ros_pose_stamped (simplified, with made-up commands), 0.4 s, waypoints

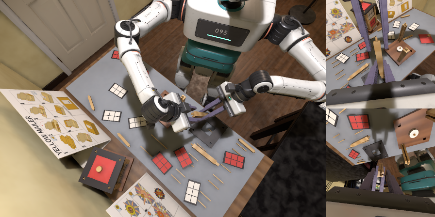R 481 -3 237, -37 50 -79, -81 -59 0, 41. L 453 35 186, 36 -49 -79, -81 -59 0, 19. Base. Camera 717 -52 894, -32 -12 -94, -31 95 -1
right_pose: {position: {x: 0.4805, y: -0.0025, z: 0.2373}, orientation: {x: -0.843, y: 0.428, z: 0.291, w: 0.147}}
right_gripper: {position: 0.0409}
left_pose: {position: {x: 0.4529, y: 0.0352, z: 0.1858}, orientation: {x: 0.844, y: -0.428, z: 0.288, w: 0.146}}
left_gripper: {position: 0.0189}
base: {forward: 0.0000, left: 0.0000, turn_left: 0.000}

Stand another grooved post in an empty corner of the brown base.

right_pose: {position: {x: 0.4784, y: 0.0000, z: 0.2326}, orientation: {x: -0.843, y: 0.428, z: 0.291, w: 0.147}}
right_gripper: {position: 0.0099}
left_pose: {position: {x: 0.4529, y: 0.0352, z: 0.1859}, orientation: {x: 0.844, y: -0.429, z: 0.289, w: 0.146}}
left_gripper: {position: 0.0099}
base: {forward: -0.0002, left: 0.0000, turn_left: 0.000}
